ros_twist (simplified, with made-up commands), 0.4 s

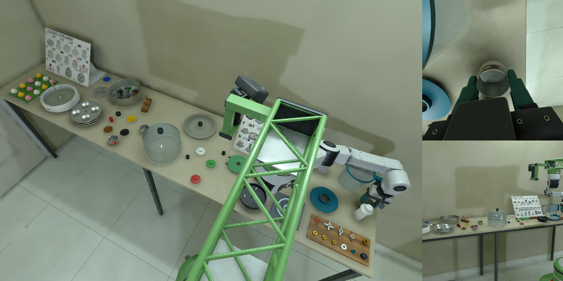R 673 -506 877, 0 0 -100, 3 -100 0, 52. Base. Camera -142 26 1977, 56 25 -79, 45 -89 4

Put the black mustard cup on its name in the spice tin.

twist: {linear: {x: 0.000, y: 0.000, z: 0.213}, angular: {x: -0.01, y: 0.00, z: 0.00}}
gripper: {position: 0.040}
cmd_vel: {linear: {x: 0.000, y: 0.000}, angular: {z: 0.000}}
